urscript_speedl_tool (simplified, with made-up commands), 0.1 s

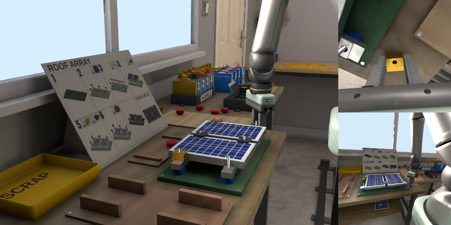R 281 350 1103, 1 100 0, -21 0 98, 29. Base. Camera 1197, 0 26 97, 100 1 0

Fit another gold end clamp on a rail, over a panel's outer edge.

speedl(in_tool([0.004, 0.000, -0.075, 0.00, 0.00, 0.00]), a=5)
rq_move(255)
set_base([0.000, 0.000, 0.00])
